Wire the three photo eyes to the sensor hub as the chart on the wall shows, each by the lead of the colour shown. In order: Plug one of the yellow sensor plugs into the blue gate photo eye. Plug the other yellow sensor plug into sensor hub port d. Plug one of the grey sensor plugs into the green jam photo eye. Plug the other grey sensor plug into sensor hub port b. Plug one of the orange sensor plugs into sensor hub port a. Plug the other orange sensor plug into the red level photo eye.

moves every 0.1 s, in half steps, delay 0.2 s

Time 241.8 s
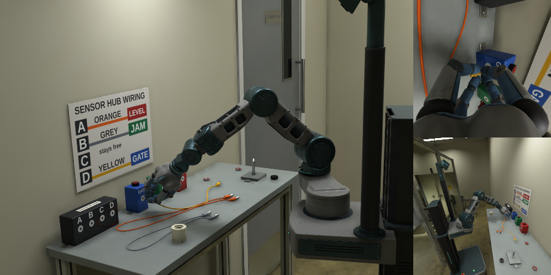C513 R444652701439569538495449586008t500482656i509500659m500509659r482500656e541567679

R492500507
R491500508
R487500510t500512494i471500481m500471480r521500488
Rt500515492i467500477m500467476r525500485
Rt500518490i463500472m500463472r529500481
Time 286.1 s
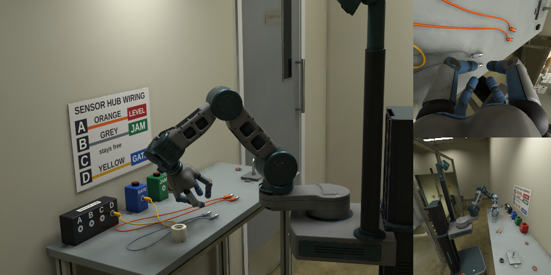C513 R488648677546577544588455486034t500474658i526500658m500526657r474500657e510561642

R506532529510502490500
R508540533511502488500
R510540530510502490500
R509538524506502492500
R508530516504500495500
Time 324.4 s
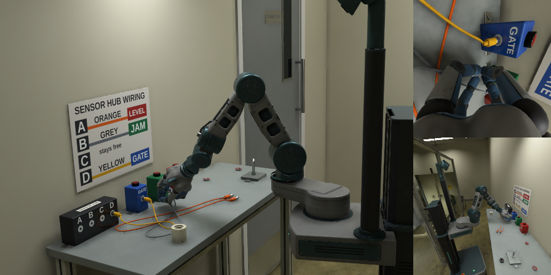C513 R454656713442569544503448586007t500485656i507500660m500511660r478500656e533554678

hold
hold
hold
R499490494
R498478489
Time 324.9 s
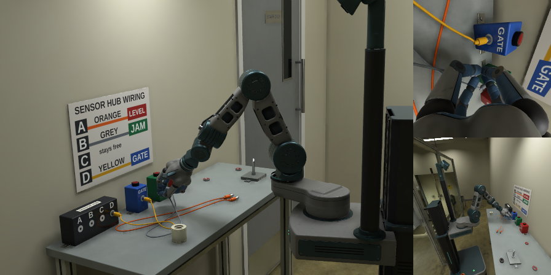C513 R454651713442569544503448586007t500485656i507500660m500511660r478500656e537553678

R495464476
R491456466
R479456447500498500500t500505498i483500491m500483491r509500497
R470464430
R456478415500496500500
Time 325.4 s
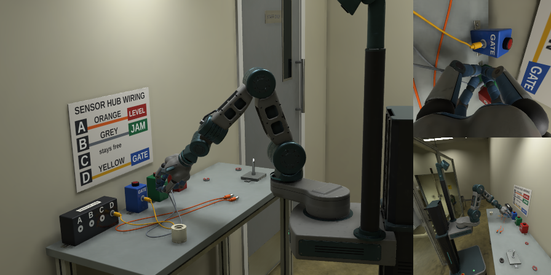C513 R453645709442569544503448586007t500485656i507500660m500511660r478500656e541551676

R446492405t500504498i484500491m500484492r507500497
R444500404500496500500
R444500401500496500500
R446500402500496500500
R444500404500496500500
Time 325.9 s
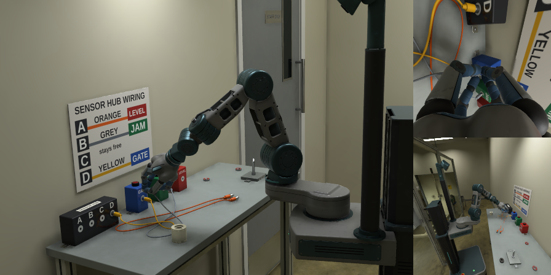C513 R442640687441569542500449586007t500485656i507500660m500511660r478500657e535551665

R444500404500496500500
R444500404502496501500
R446504402502494501500e456532442
R445508407
R449522425500496500500
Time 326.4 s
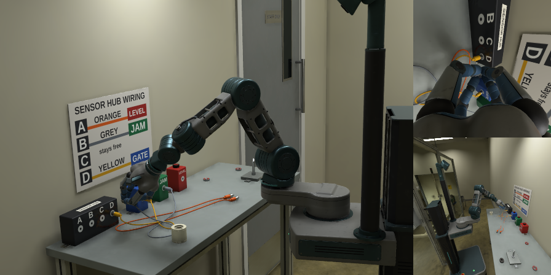C513 R427640661440569540497449586007t500485656i507500660m500511660r478500657e522556649

R453538440
R465546464t500505498i482500490m500481490r510500496
R476544482t500507497i479500488m500479488r512500494
R486534495t500508496i477500486m500477487r514500493
R491522496t500507496i480500488m500479488r512500494
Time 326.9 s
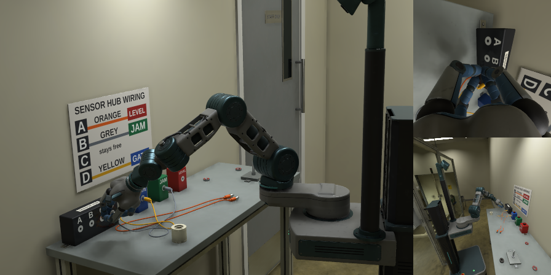C513 R415647642439569538495448585007t500485656i507500660m500511660r478500657e511567635

R496510499t500504498i484500491m500484491r507500497
hold
Rt500503499i482500490m500481490r501500500
Rt500500502i494500497m500491497r496500504
Rt500501502i496500497m500492497
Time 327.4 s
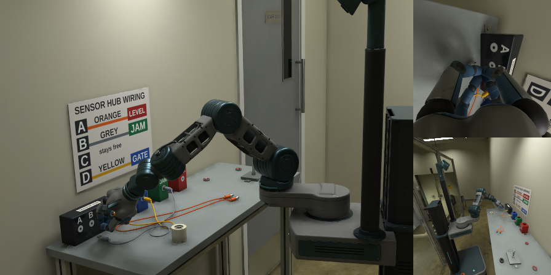C513 R412652642439569538495448585005t500487655i507500660m500511660r486500653e508570634

Rt500502501i498500497m500494497r497500504
Rt500505500r501500502
R502500501t500495500i509500497m500507497r499500501
R508498499t500486500i517500498m500515497r491500500
R515496496499498502500
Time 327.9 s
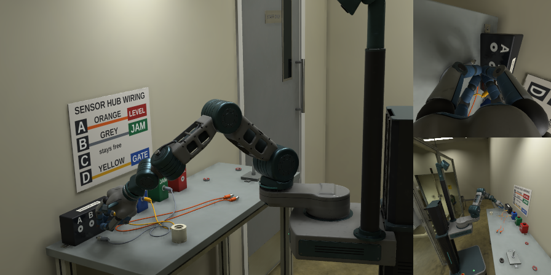C513 R412652642438569538495448585005t500487658i510500660m500511661r483500657e508570634

R525492493
R533492492500496503500
R536490492
R533490492502498501500
R526492495502498501500
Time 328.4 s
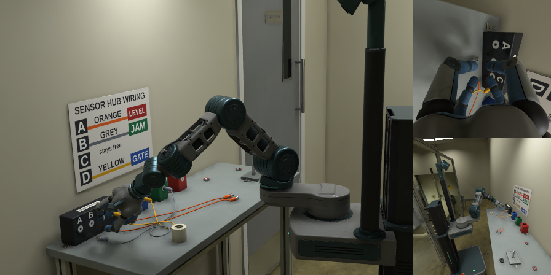C513 R417651640437568537494448585033t500474658i526500658m500526658r474500657e511567635

R518496496
hold
hold
hold
hold
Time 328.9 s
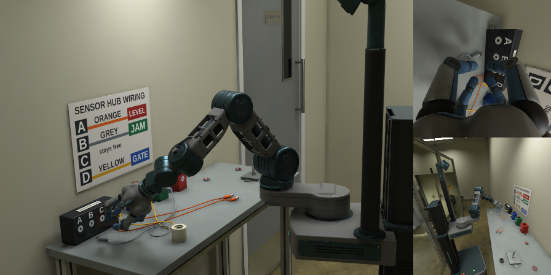C513 R423649639435567536493448585034t500473658i526500658m500526658r474500657e516563635

R489508502500496500500
R476518505500492500500
R463526510500488500500
R457532511500486500500
R460534510500488500500
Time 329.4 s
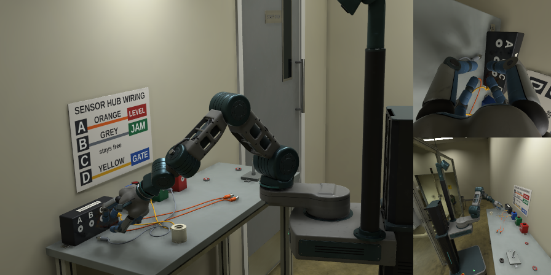C513 R420652640434567534490447585034t500473658i526500658m500526658r474500657e514565635

R467534508499492502500
R478528506
R489522504500498500500
R495518504500498500500
R497516500
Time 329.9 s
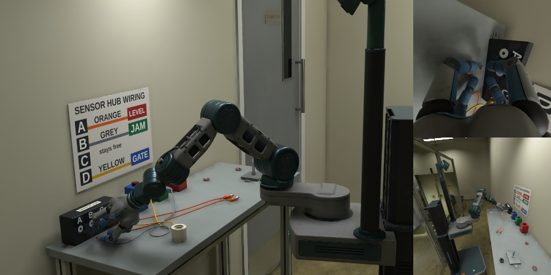C513 R411660642432567529484447584034t500473658i527500658m500526658r474500657e507571637

R500510500
Rt500499500
hold
Rt500504501i494500500m500495500r504500501
R502506501
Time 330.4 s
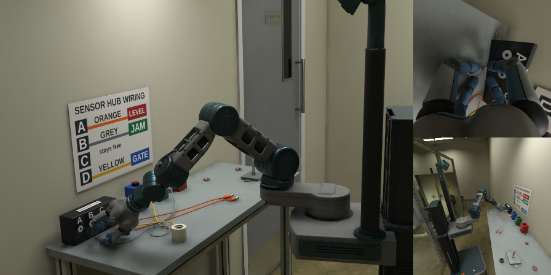C513 R411662642431567529484447584032t500475657i527500658m500526658r475500657e506572637

Rt500504501i494500500m500495500r504500501
Rt500501500i494500500m500495500r502500500
Ri494500500m500495500r499500500
Ri494500500m500495500
Ri494500500m500495500
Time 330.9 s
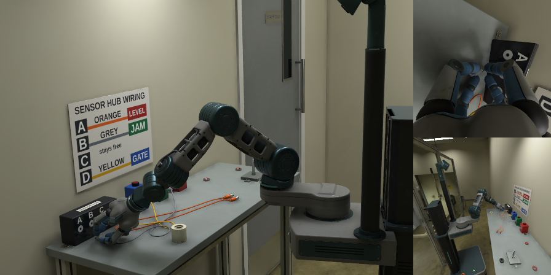C513 R411662642431567529484448584022t500479658i519500658m500520658r479500658e506572637

Ri494500500m500495500
Ri494500499m500495500
Ri494500499m500495500
Ri494500500m500494500
Rm500494500
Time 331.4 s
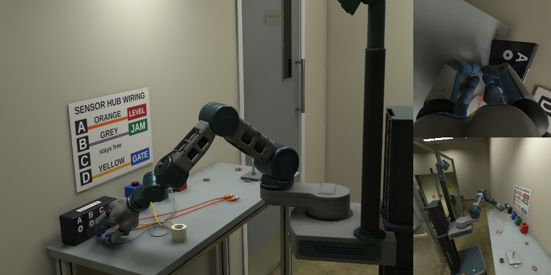C513 R411662642431567529484447584015t500479658i511500658m500513658r479500657e506573637

Rt500501500i497500499m500495499r501500500
Rt500506498i490500494m500490494r508500497
Rt500511494i482500488m500482488r516500492
Rt500514493i477500485m500477485r521500489
Rt500511494i482500488m500481488r517500491
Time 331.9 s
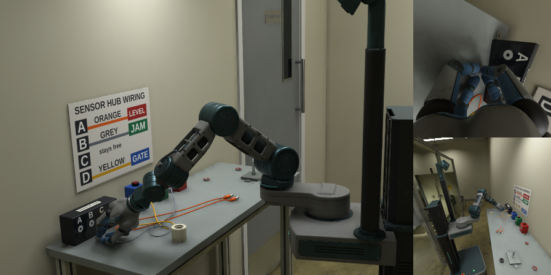C513 R411662642432567529484447584011t500481657i509500658m500511659r480500657e506573637

Rt500506498i488500493m500488493r510500496
R500500500t500504498i491500494m500490494r507500496
R500502500
Rr508500496
Rr508500497
